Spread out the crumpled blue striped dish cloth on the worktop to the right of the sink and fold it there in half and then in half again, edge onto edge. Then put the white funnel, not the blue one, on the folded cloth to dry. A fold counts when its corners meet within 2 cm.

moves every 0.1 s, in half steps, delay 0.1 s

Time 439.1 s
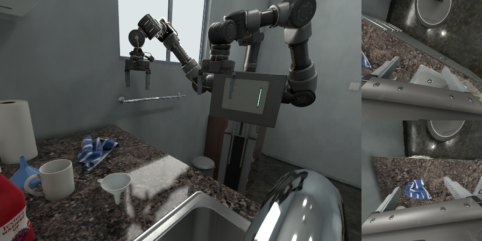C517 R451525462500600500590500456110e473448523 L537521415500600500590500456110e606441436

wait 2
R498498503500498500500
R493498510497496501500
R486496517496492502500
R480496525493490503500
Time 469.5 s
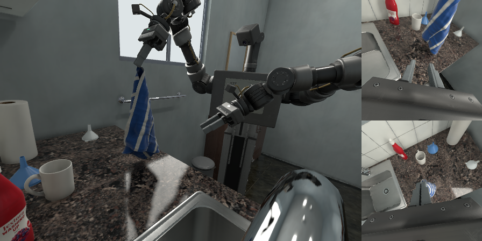C517 R467498399457585470442500581002e492444481 L526548394418557492490500599033e637487376

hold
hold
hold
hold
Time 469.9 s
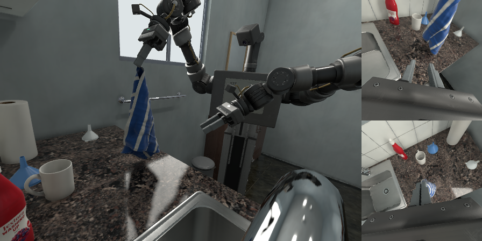C517 R467498399457585470442500581002e492444481 L526548394418557492490500599033e637488376

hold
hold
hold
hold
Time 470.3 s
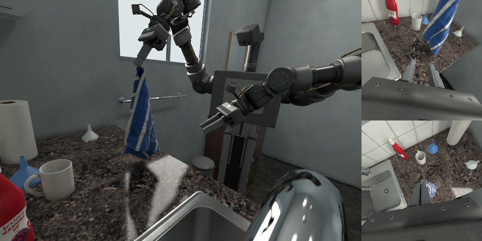C517 R467498399457585470442500581002e492444481 L526548394418557492490500599033e637487376

R500500500501494503500
R500500500501488503500
R500498500502478504500
R500498500505468506500
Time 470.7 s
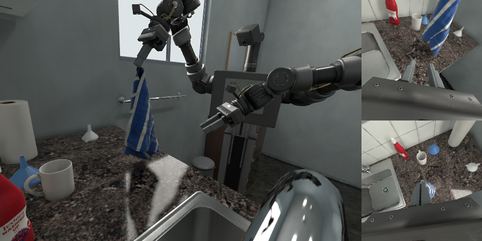C517 R467498399458585467435498576002e491444483 L526548393418557492490500599033e637488376

R501500498508456510500
R501500498506448512500
R504498498508442513500
R504498498509440511500e463512528
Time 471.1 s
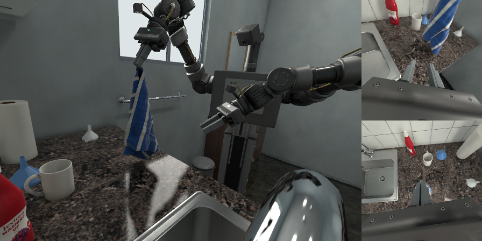C517 R467498398464584459416490553002e487444487 L526548393418557492490500599033e637488376

R504500498509438511500
R501502498508438513500
R503500499510438514500e467520516
R504498498510438514500
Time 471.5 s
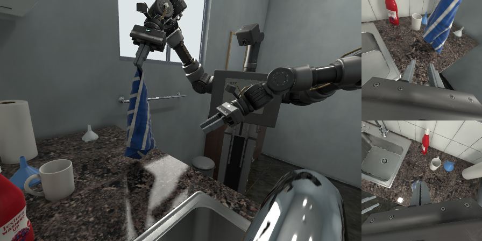C517 R468498398476584451403479511002e480447493 L526548394418557492490500599033e637487376

R504500498508440513500
R504500498508438513500e483514503
R504500498511440512500
R504500498511438512500
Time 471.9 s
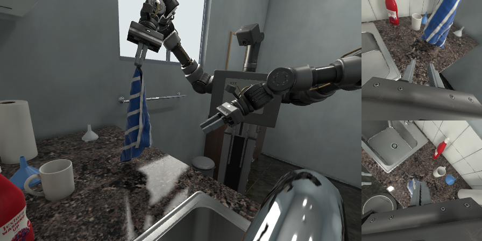C517 R469498398491586449410471468002e475450495 L526548394418557492490500599033e637487376

R504500498510438514500e503504485
R503500499510440514500e503508478
R503500499508440513500
R503500499508442513500
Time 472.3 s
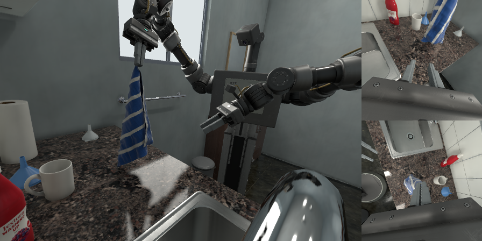C517 R469498397503589454435467431002e475451492 L526548394418557492490500599033e637487376

R502500501508450510500
R503498499506460509500
R503498499504472508500
R502500501504482505500
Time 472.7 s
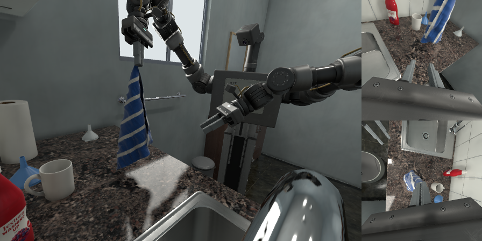C517 R470498397511591461464467413002e480450486 L526548394418557492490500599033e637487376

R499500502
hold
hold
hold
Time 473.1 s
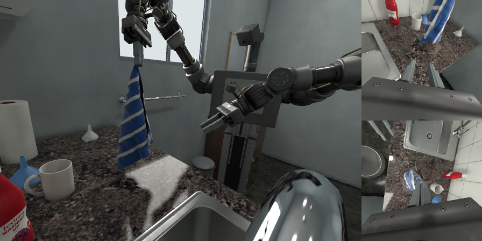C517 R469498397512592463469468410002e482449484 L526548394418557492490500599033e637487376

hold
hold
hold
hold
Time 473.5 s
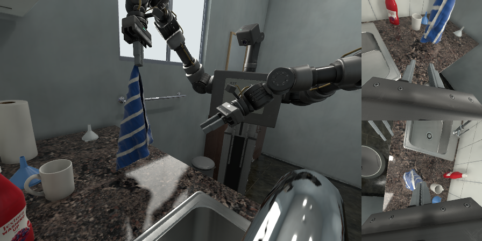C517 R469498397512592463469468410002e482449484 L526548394418557492490500599033e637487376

hold
hold
hold
hold
hold
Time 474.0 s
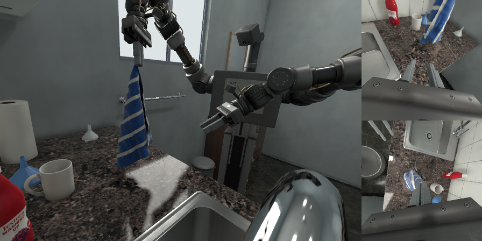C517 R469498397512592463469468410002e482449485 L526548394418557492490500599033e637487376

hold
hold
R508500503 L503502502
R515502503 L508506506501500503500
R528506505 L518512510499500504500
